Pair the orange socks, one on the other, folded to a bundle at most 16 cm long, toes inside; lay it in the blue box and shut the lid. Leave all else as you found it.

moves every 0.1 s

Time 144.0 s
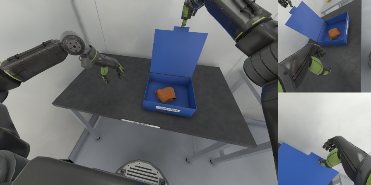C549 R556541406510590542520457588042t515518624i521575625m504575625r487576622l472577609e575533296 L468589347500600500411500455052t515487624i521420625m504420626r488419621l472417609e386557296 E512549

hold
hold
hold
R499499498
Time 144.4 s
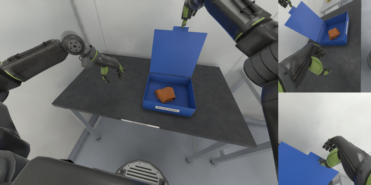C549 R556541406510590542520457588042t515518624i521575625m504575625r487576622l472577609e575534296 L468589347500600500411500455052t515487624i521420625m504420626r488419621l472417609e385557296 E511549

R500499497
hold
R502499497
hold
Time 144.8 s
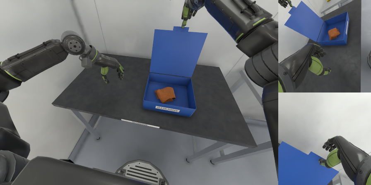C549 R556541405510590542520456588042t515518624i521575625m504575625r487576622l472577609e575534296 L468589347500600500411500455052t515487624i521420625m504420626r488419621l472417609e385557296 E511549

hold
R499510497
R498521495500499500500
R499527494
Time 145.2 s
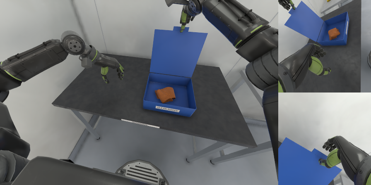C549 R556547404510590542519456588042t515518624i521575625m504575625r487576622l472577609e578536296 L468589347500600500411500455052t515487624i521420625m504420626r488419621l472417609e386557296 E511549

R499525493t500505500i500496500m500495500r500494499l500494500
R496516484e517508495
R495506474i500496500r500494500l500494500e522502491
R494499468t500504500i500496500m500496500r500497500l501500500e523501489
